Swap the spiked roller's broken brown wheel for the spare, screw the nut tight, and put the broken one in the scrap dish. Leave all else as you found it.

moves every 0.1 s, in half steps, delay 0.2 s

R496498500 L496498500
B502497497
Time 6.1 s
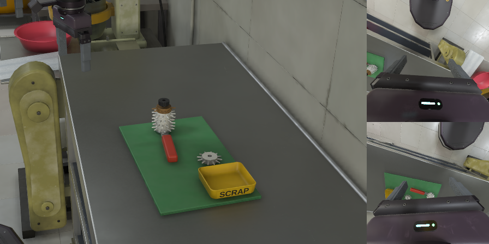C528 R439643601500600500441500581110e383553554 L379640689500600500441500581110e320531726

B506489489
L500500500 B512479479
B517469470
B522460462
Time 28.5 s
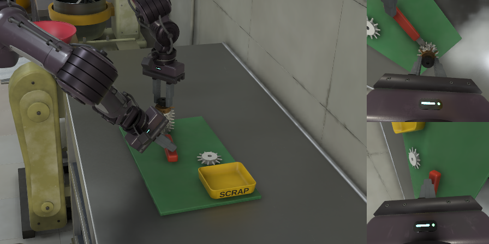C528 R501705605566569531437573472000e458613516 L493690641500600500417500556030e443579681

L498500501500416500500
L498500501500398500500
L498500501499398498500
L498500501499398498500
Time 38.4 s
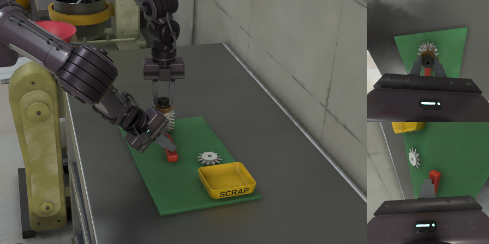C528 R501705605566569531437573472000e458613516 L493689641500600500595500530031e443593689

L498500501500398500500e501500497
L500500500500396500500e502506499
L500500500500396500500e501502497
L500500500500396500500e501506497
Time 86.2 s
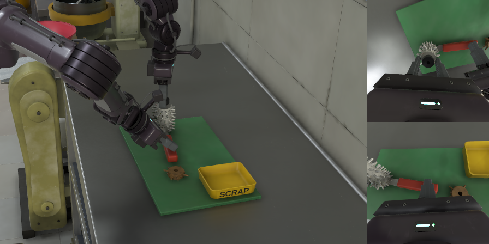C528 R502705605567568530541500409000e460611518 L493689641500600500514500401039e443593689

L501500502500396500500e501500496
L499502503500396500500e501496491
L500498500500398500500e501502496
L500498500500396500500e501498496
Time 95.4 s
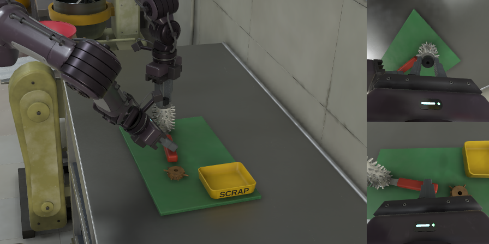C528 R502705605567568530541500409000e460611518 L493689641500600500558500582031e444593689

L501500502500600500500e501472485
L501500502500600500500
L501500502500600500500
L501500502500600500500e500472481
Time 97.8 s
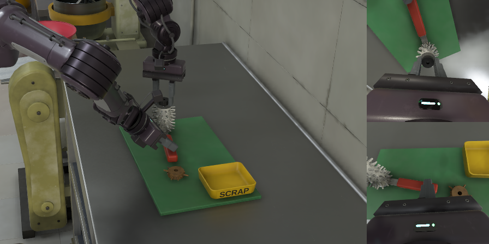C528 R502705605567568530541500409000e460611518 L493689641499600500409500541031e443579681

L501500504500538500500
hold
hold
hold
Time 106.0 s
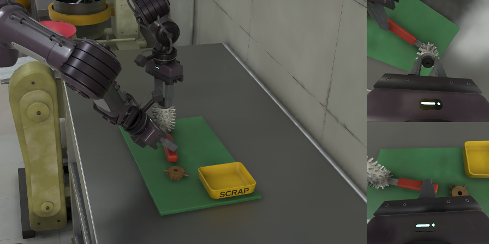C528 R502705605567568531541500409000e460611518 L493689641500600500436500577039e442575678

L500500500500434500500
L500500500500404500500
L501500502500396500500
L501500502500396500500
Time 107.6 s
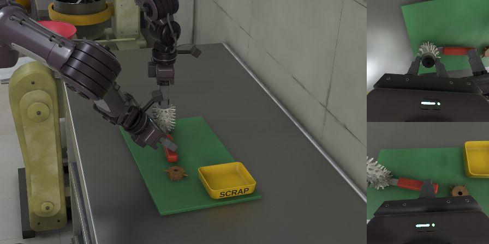C528 R502705605567568530541500409000e460611518 L493689641500600500529500404039e443594689

L500498500500396500500e501498496
L499502503500396500500e501498496
L500498500500396500500e501500496
L500500500500396500500e501500497
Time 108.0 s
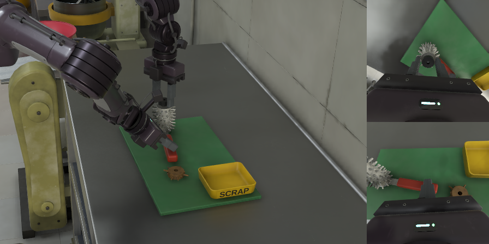C528 R502705605567568531541500409000e460611518 L493690641500600500589500454039e443594689

L501502502500396500500e501504496
L499500503500394500500e500502500
L498498501500394500500e501500496
L500500500500396500500e501502497
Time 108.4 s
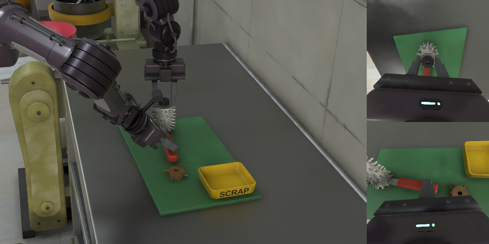C528 R502705605567568531541500409000e460611518 L493690641500600500595500531039e443594689

L500502500498396501500e501500496
L499500503498420501500
L499498503500462500500
hold
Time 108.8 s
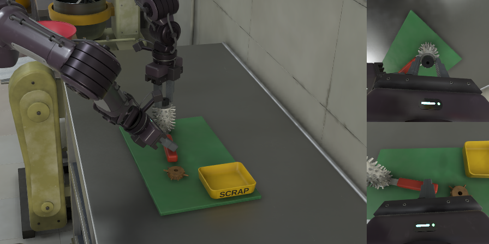C528 R502705605567568530541500409000e460611518 L493689641500600500541500591039e443594689

hold
L499500498500502500461
hold
L500500500500500500500
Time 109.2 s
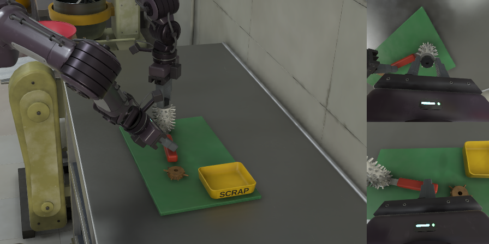C528 R502705605567568530541500409000e460611518 L493689642500600500537500593039e443594689

hold
hold
hold
L501500502500524500500
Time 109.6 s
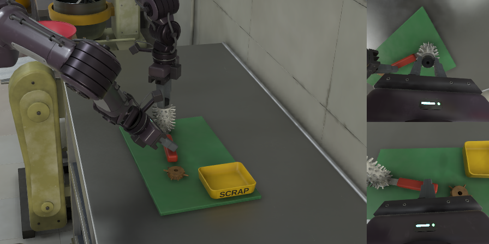C528 R502705605567568530541500409000e460611518 L493689641500600500538500593030e444594689

L501500502500566500500e501478491
L501502502500594500500
L501502502500604500500
L501502502500604500500e500472487
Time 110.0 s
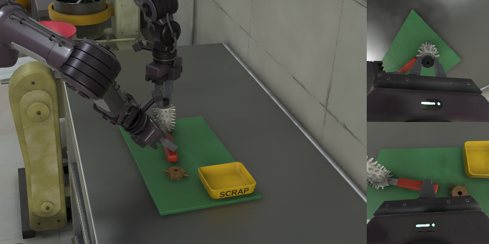C528 R502705605567568530541500409000e460611518 L493689641500600500573500568030e444591688

L501500502500604500500
L501500502500606500500
L499500503500606500500e499470479
L499500503500604500500e499480485
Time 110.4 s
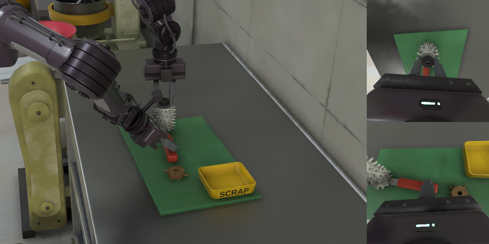C528 R502705605567568530541500409000e460611518 L493689641500600500600500495030e443584685

L499500503500604500500e500494494
L499500503500604500500e501498496
L499500503502604499500e501500496
L499500503502604499500e501504497
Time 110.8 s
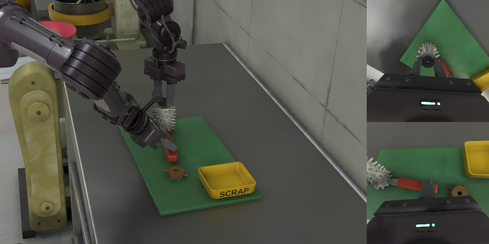C528 R502705605567568530541500409000e460611518 L493690641500600500566500425030e443581683

L499500503500604500500e501502497
L499500503500604500500e501498496
L499500503502604499500e501502497
L499500503500606500500e502506499
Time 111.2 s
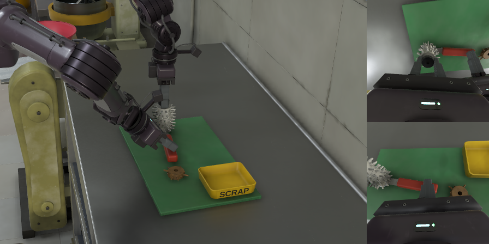C528 R502705605567568531541500409000e460611518 L493690641500600500492500400030e443581683

L499500503500606500500e501502497
L499500503500604500500e501498496
L499500503500604500500e499498498
L499500503500604500500e500502500
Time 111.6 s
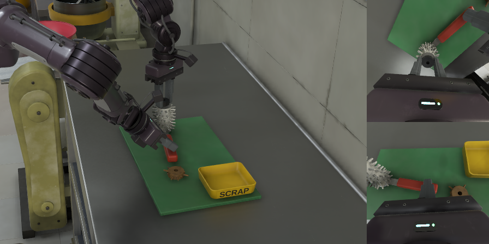C528 R502705605567568530541500409000e460611518 L493690641500600500423500436030e443581682

L499500503500606500500e500502500
L499500504500592500500e500502500
L499500504500566500500
L499500504500550500500e501504502
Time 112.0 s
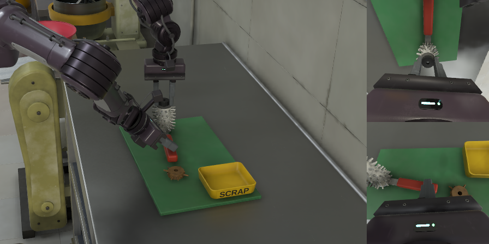C528 R502705605567568531541500409000e460611518 L493690641500600500400500507030e443581682

L499500504500548500500
L499500504500540500500
L499500503500530500500
L499500503500524500500
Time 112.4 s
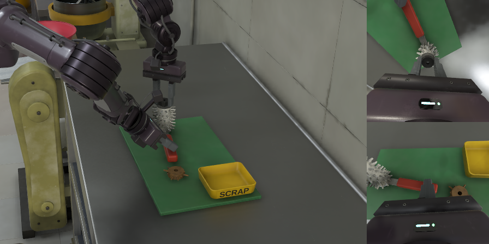C528 R502705605567568531541500409000e460611518 L493690641500600500409500540030e443580682

L499500503500522500500
L498500501500520500500
hold
hold
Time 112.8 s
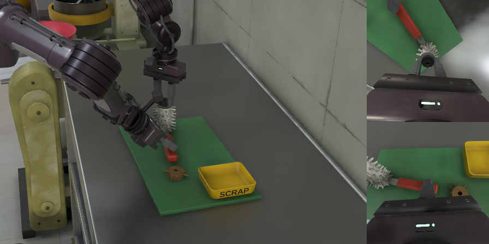C528 R502705605567568531541500409000e460611518 L494690642500600500415500552030e443579681

hold
hold
hold
L496500499500504500514
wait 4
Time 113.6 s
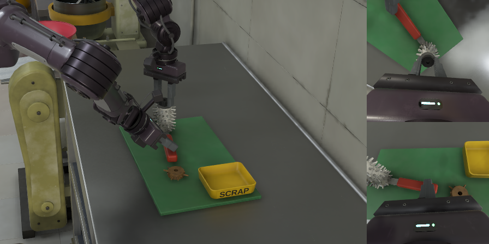C528 R502705605567568531541500409000e460611518 L494690641500600500415500553036e443579681

hold
R494516494 L501490502
R494496494 L501470502
R494484494498500507500 L489458504500500500506
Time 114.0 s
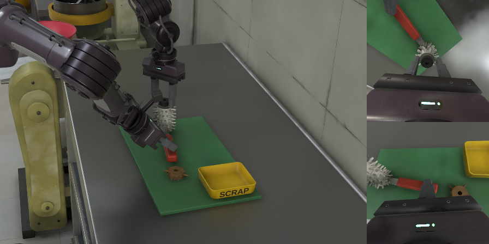C528 R501705605566568530541500409000e460611518 L493689641500600500416500554044e443578681

R499476496502504506500 L470458511
R496482495506510511510 L448458521500500500512
R497492491510516517508 L430456529
R498498488512522521510 L430460529498500501506
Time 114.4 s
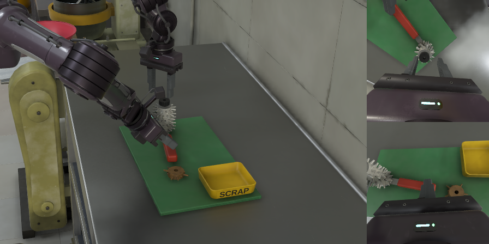C528 R501701603563572529538504408000e458609514 L488680644500600500416500554062e439571687

R500498487510524522500 L444468522
R502500487511524524505 L465480515
R501502485511526524500 L481490507
R498500484508526523505 L491496503
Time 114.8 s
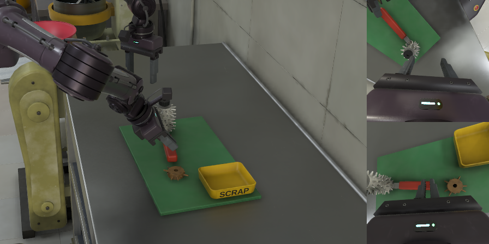C528 R501701601555579526520517404015e457610513 L476673649500600500416501554068e432564697

R499498485508526523500 L494498502
R500498487508528523504
R500498487507528521500
R500498487507528521505
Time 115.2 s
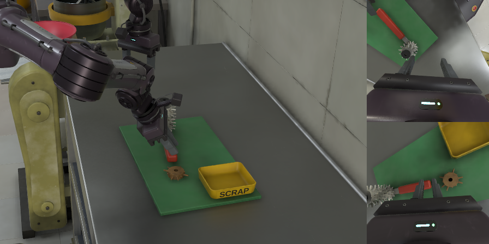C528 R502701597545587521496525403024e457610513 L475672649500600500416500554068e432564698

R499498485506528521500
R497498486505528520504
R499498485505530520500
R499498485503530520505
